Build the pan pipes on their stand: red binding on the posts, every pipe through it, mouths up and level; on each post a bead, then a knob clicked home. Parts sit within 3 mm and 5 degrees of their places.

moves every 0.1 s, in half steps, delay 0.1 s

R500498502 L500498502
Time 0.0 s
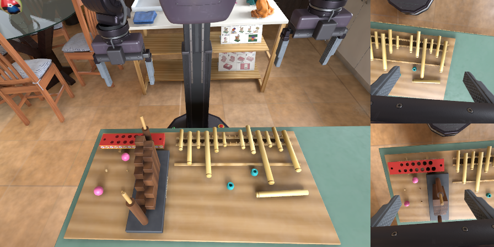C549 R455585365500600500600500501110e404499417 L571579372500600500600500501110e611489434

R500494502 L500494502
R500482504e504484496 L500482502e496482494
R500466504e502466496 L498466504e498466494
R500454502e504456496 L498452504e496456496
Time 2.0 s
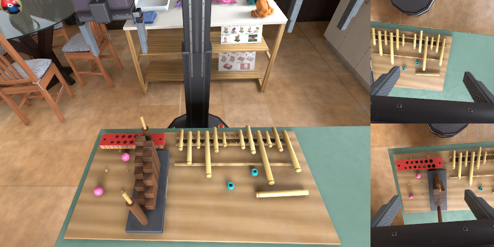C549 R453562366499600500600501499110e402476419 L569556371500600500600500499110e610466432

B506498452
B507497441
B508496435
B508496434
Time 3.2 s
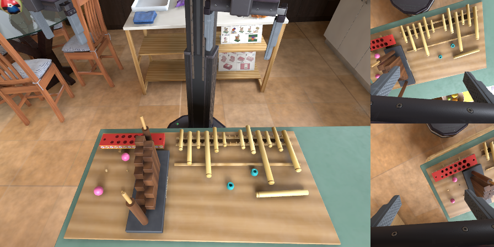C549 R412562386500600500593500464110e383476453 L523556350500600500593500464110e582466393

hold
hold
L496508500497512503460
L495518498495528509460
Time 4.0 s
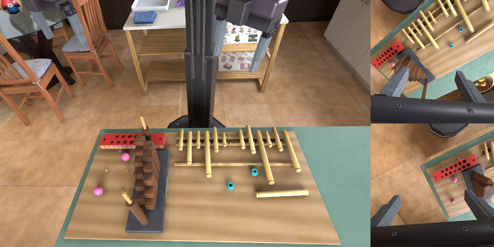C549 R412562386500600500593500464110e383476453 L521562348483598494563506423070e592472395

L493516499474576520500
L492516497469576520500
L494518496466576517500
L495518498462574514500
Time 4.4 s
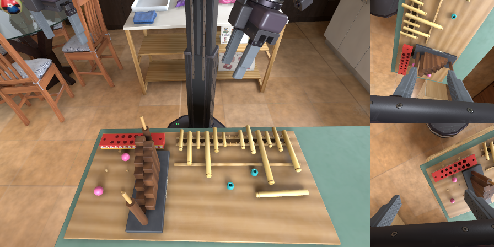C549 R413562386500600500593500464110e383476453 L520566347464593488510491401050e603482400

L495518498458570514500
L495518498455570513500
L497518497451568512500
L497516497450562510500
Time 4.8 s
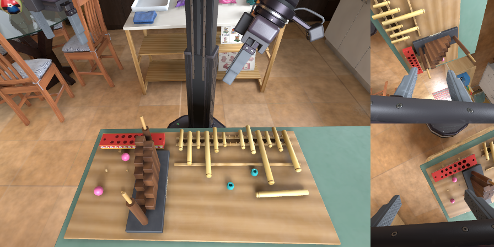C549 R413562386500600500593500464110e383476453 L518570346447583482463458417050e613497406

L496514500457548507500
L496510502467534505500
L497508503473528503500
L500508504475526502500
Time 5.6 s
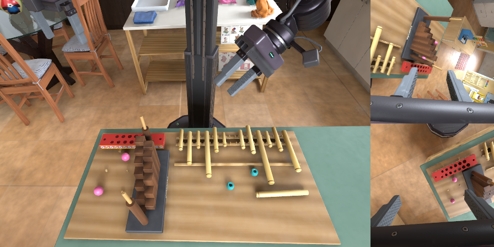C549 R412562386500600500593500464110e383476453 L516577344427563475437423490050e615498411

L494520496431546506500
L492520497428542505500
L490520498425540504500
L490518498423536503500
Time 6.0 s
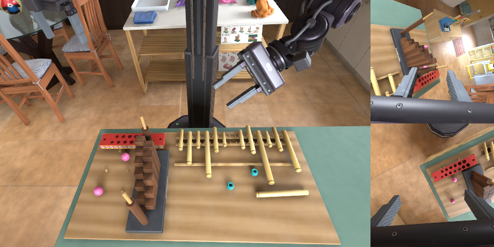C549 R413562386500600500593500464110e384476453 L515582343416546471446432550050e616505409

L492520497421532503500
L492522497420528501500
L492524497424522500500
L491526495433516500500
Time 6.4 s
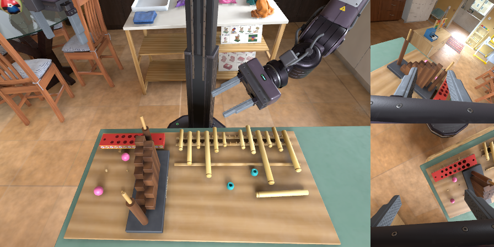C549 R413562386500600500593500464110e383476453 L513587341409527469462474589050e616519409

L490526496448512500500
L490524496468508501500
L492516497485504500500
hold
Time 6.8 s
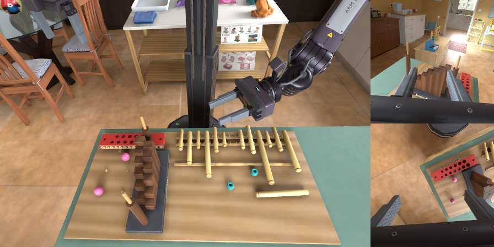C549 R413562386500600500593500464110e384476453 L511592340407517469468499595050e615531410

L499500503
hold
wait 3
L500496504
L499496507
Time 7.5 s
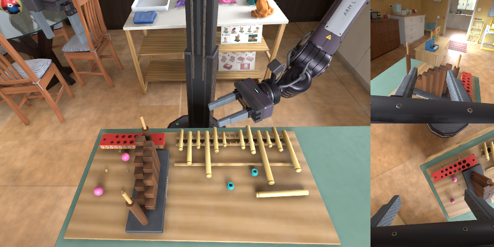C549 R413562386500600500593501464110e384476453 L511592340407518469468499595050e615531410

hold
hold
hold
hold
R495498504
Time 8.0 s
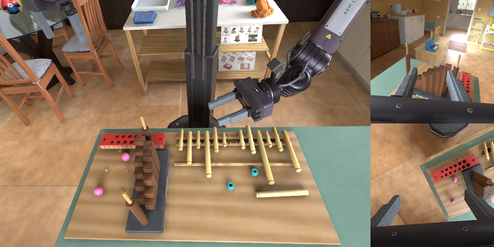C549 R413562386500600500593501464110e384476453 L511592340407518469468499595050e615530410

R487494505497502499500
R476492506496504500500
R468490507496504500500e497492519
R461486510496506500500e497488528
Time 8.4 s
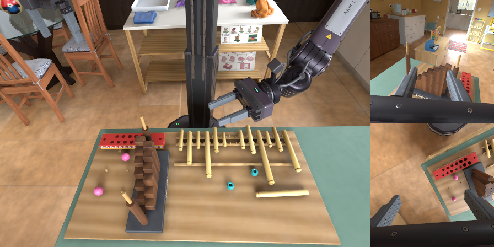C549 R408561386500600498593499462110e382475457 L511592340407518469468499595050e615530410

R455484513495506498500e493494534
R450484515492508497500e489498541
R446484516490508498500e488498549
R444484522490508496500e488500553
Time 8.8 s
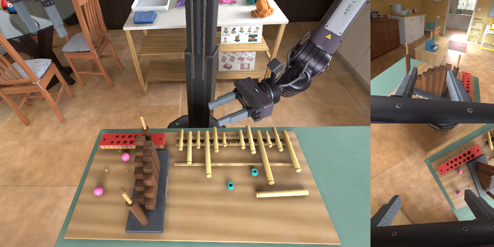C549 R398557389501600492590495457110e380475467 L511592340407518469468499595050e615531410

R443484524489508494500e488506557
R446486525487508490500e487512562
R451490528486508488500e488518564
R457494527484508487500e488524564
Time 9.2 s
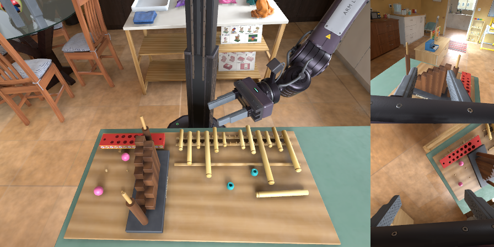C549 R387555393507598484587486453110e377476478 L511592340407518469468499595050e615531410

R463500525483506486500e488532564 L501498502
R472504521480502484500e489540561
R483510516480500483500e489550557
R493512509480498483500e489556546
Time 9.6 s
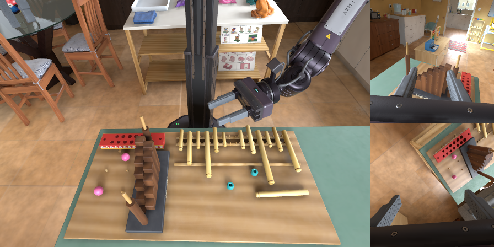C549 R379556398519593468582467454110e374487496 L511592340407518469468499595050e615531410

R502516504478496483500e491560541
R508518494477494486500e492564532
R514520487477492488500e493566518
R518520481477488492500e493566509
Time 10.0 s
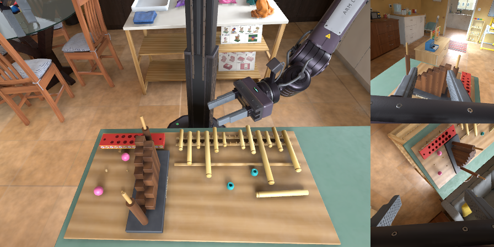C549 R380560397531583454580451465110e372502503 L511592340407518469468499595050e615531410

R522520475479486496500e493562499
R529522470480486498500e493562488 L501498502498500501500
R534522468481484502500e492564482
R541518463483482505500e495556474
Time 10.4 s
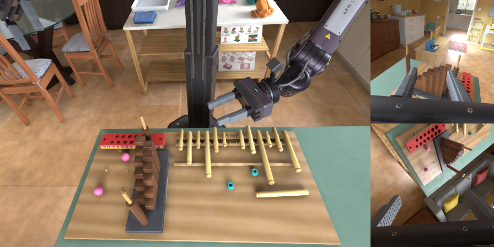C549 R386565389539575446582445482110e371516502 L511592340407517468468500595050e615531410

R548512455483480507500e494550461
R556510452483476507500e494546450
R561506450482474510500e494538446 L503500501
R565504453484474513500e495528443
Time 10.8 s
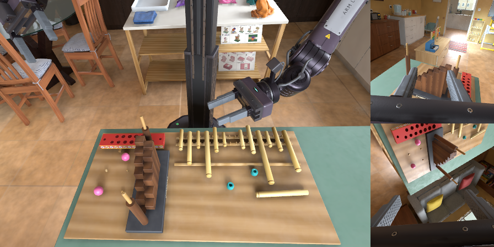C549 R397568378544570444586449504110e370525492 L511592340407517468468500595050e615531410

R565498455485474515500e497522442
R564494457486474517500e499514435
R564494462487474516500e499506437 L502498504
R561494465488474518500e501500436
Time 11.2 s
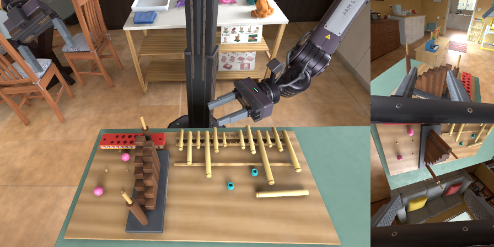C549 R412567368547570446588462527110e369528479 L511592340407517468468500595050e615531410

R557494469489476520500e503494440
R552492474489476520500e504490444
R545492479489478520500e505486450
R540494481491480519500e505484456
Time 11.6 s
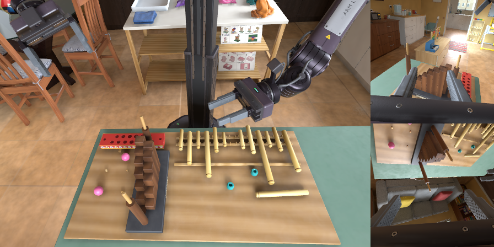C549 R423566361546573449586478546110e370525468 L511592340407517468468500595050e615531410

R534494483490482517500e506482458
R529494487492484517500e507482460
R524494490494486516500e506486469
R518496492495488513500e506486473
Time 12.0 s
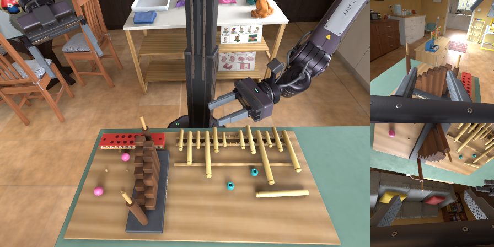C549 R430565358543576450581492558110e371522460 L511592340407517468468500595050e615531410

R513496495496490510500e505486481
R512496497497492508500e505488481
R506498499498496505500
R503498501497498503500
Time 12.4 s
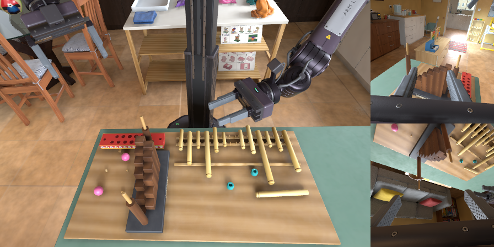C549 R432565356540577451578499563110e372519457 L511592340407517468468500595050e615531410

hold
R500498504500500500500
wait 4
R500498504
hold
hold
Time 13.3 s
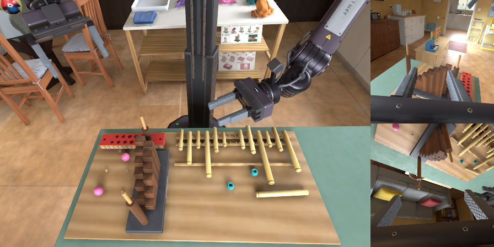C549 R433565356540577450578500563110e372519457 L511592340407517468468500595050e615531410

R500502504500498500464
R499522509502494504500
R502552514504484509500
R505590522505466517500
R507618527507450521500
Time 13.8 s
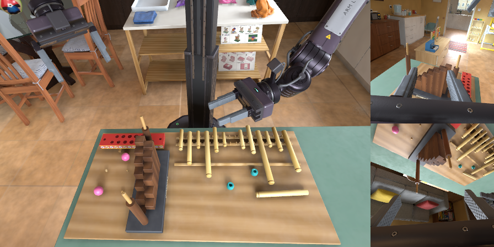C549 R433573358541580456571502570098e373522454 L511592340407517468468500595050e615531410

R509634531509446520500e521522456
R508636529510450518500e525520452
R507636527508452514500
R507636525507454510500
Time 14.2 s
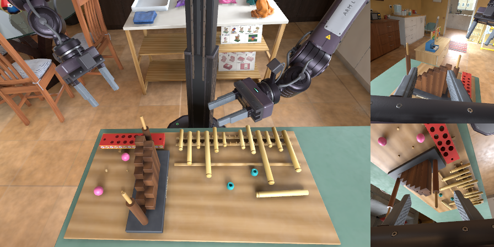C549 R435602364542588479538504592074e378527445 L511592340407517468468500595050e615531410

R505636522506458508500
R503634518505462507500
R502624514504472505500
R501606508501484502500
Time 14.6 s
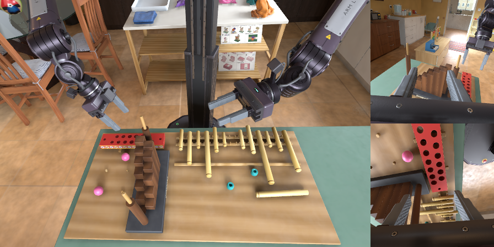C549 R436633368541591496508501600074e389537434 L511592340407517468468500595050e615531410

R498572505
R498536505498498501500
R499514503
hold
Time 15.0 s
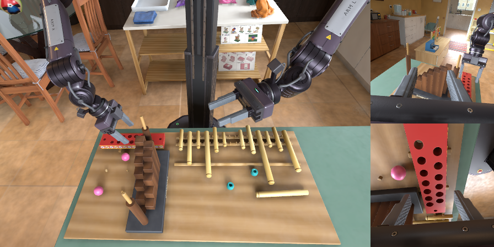C549 R436647369541591499502501600074e394543431 L511592340407517468468500595050e615531410

R499498503
hold
R499500503
R499512503
R497528503503500501500
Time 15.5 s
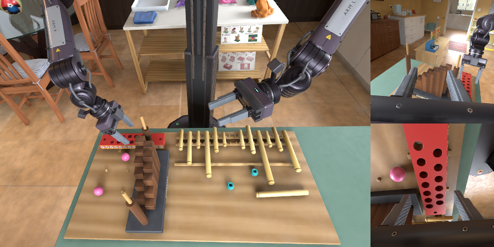C549 R436648368540591498502501600074e394543431 L511592340407517468468500595050e615531410

R499538503
R501540502
R499532503
R499520503
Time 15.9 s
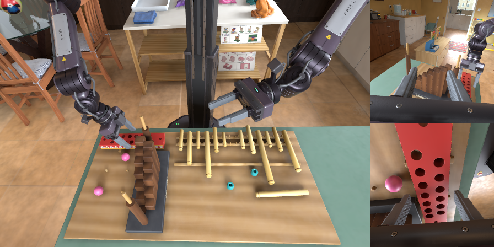C549 R436656368540592500502499600074e400547429 L511592340407517468468500595050e615531410

hold
R500500504
R499498503498500501460
R499498503498500501460
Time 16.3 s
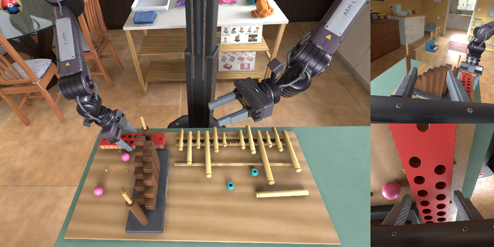C549 R436658369540592500502499600074e400548429 L511592340407517468468500595050e615531410

R499498503499500498460
hold
R499498503500500500460
R499498503500500500460
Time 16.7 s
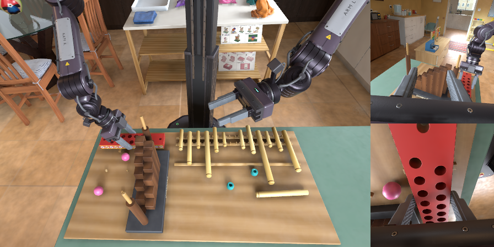C549 R436658369540591499502500600056e400548429 L511592340407517468468500595050e615531410

R499498503500500500490
R500498504500500500490
R500498504500500500490
R499498503
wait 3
R499484503e496486495
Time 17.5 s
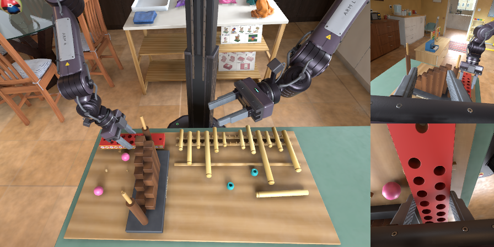C549 R436658369540591500502499600056e400548429 L511592340407517468468500595050e615531410

R499462503
R497424503
R497388503
R497368503
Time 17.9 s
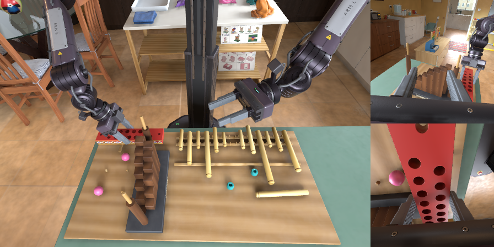C549 R436646368540592499503500600056e395543430 L511592340407517469468500595050e615531410

R498362501502500499500
R499362498
R499362494e481434502
R499360492
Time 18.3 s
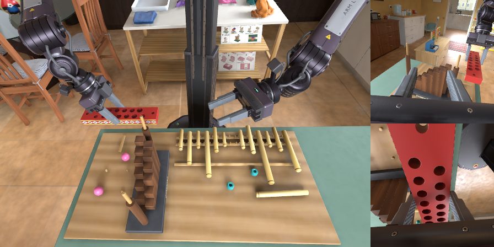C549 R436616368540592499503500600056e385530434 L511592340407517469468500595050e615531410

R500360489
R502362484503504501500e504414485
R505366476503510503500e514390483
R511368465502526506500e525396483
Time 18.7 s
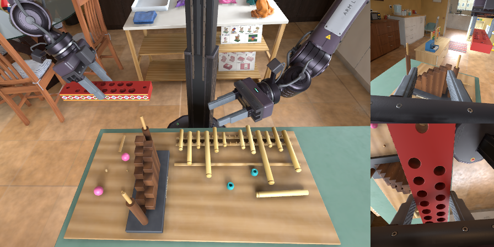C549 R436586363540592499505499600056e383513434 L511592340407517468468500595050e615531410

R518378455504544509500e533414481
R526404443505564511500e545430472
R533436434503578512500e552452465
R540472426499586509500
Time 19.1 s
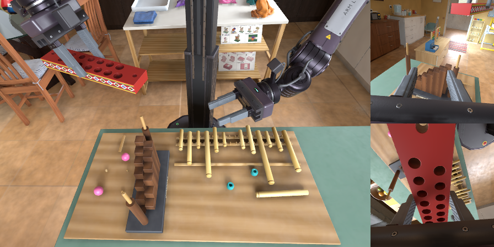C549 R441562352530595488543498590056e390494431 L511592340407517469468500595050e615531410

R544506425496588506500
R547542426494588501500
R549568427490586498500
R545592433488580497500
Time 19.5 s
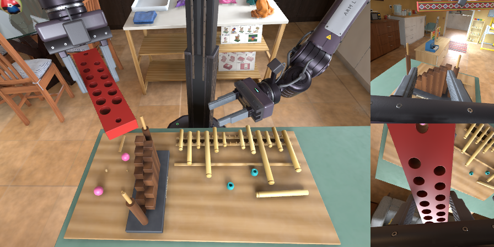C549 R452569332510595469593502537056e406497417 L511592340407517468468500595050e615531410

R541606443485570496500
R530608463487548495500
R516598480492526497500
R504568494497512497500
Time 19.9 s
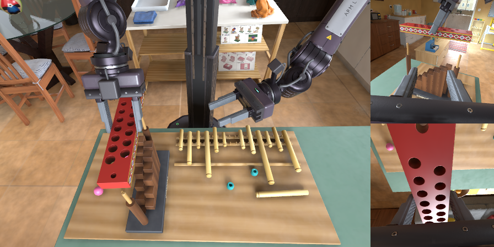C549 R459589323499592460600501501056e416509410 L511592340407517468468500595050e615531410

R499538503
R496514506
R498504505
hold
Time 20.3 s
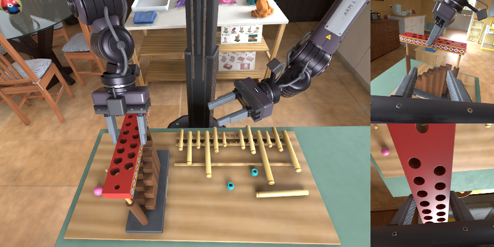C549 R459596322499591459600500498056e418515409 L511592340407517468468500595050e615531410

hold
R501504506
R499510509498500501500
R499516507
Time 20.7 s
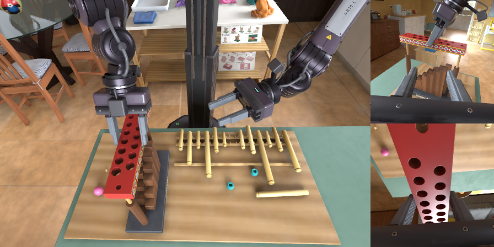C549 R460598323499591459600501498056e418516409 L511592340407517468468500595050e615531410

R498524505
R499542503
R499558503e516530497
R500558504e518528497
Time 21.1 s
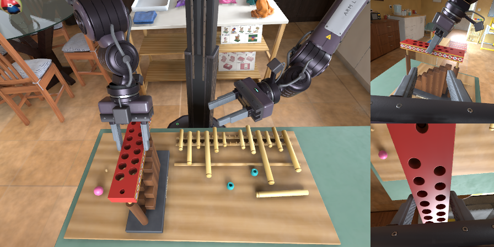C549 R459607323498591459600501498056e419520409 L511592340407517468468500595050e615531410

R500544504e516524497
R500522504
hold
hold
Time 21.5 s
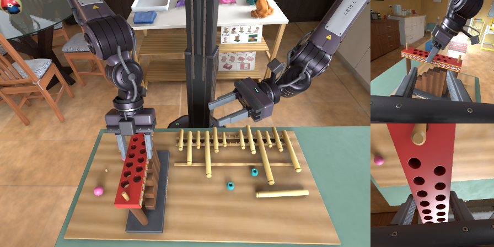C549 R459613323498591459600501498056e420523409 L511592340407517468468500595050e615531410

hold
R499500503499500498510
R499500503499500498508
hold
hold
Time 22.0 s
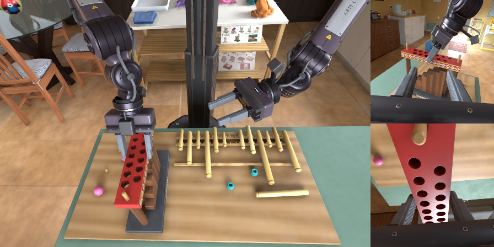C549 R459613323499591459600500498056e420524409 L511592340407517468468500595050e615531410

hold
hold
R498496505 L501498506502498499475
R497486508 L509506511513494501500
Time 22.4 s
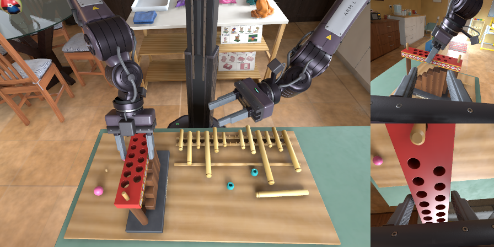C549 R460614322499591459600500498064e420524409 L511592340407517468468500595050e615530410

R498472510 L520516517528488503500
R498454512 L530522524548478506500
R496436517500496500500 L533524527567468508500
R478420531496476495500 L533522527575462512500
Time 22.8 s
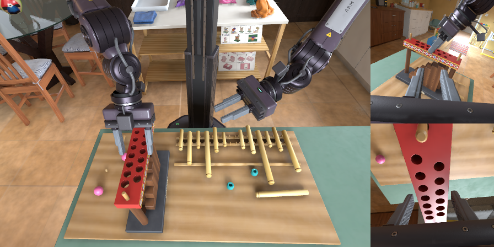C549 R460606324499591459600500498064e416519410 L516596343411524462456472586025e616523410

R455412543490456487500e388448554 L533522527574458514500
R429420552484440483500 L532522530571456518500
R413434561477430482500e370472612 L532524530569454518500
R406446564470428480500e386488625 L536528528567452519500
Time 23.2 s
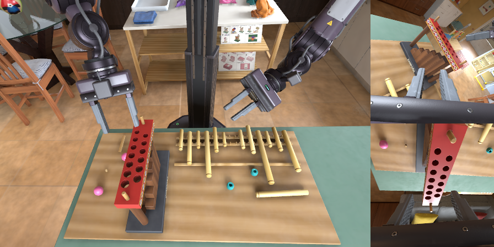C549 R448589333523586454594493534064e388510429 L524602349421538453442429540025e616513409

R403448563464430481500e410500625 L540528528564448523500
R411456556465440484500e439504602 L543530529561444526500
R424466550468454487500e464506578 L544534531561440526500
R447474534479472492500 L544532531557440528500
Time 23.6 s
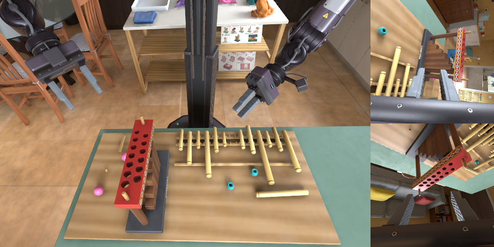C549 R428579346555569454566497575064e373510453 L533608355434551445453415479025e616509408

R467482520491488495500 L544534531554438529500
R487488510 L543536529549434529500
R495496504500500500500 L543538529546432531500
L541536530542432532500
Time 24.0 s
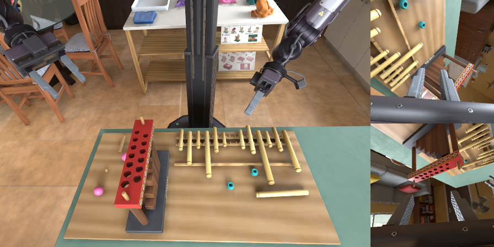C549 R422576350562564454559500580064e372510457 L541615361448560439487425436025e616509408

L539536531540430533500
L539538529536428533500
L535540526532426534500
L533540525526424535500
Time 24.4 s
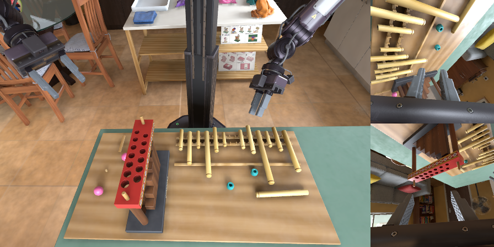C549 R422576350561564454559500580064e372510456 L551625368468570436550454426025e617516411

L532538523523422534500
L529542522519422535500
L526546521515424535500
L524558520511432530500
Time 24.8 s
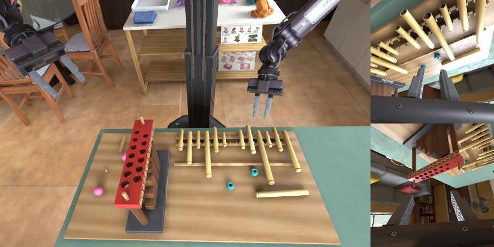C549 R422576350561564454559500580064e372510456 L558635372487574434592484464025e618527415

L522566517508442523500
L514554512504466514500
L504532505501488506500
L499514503
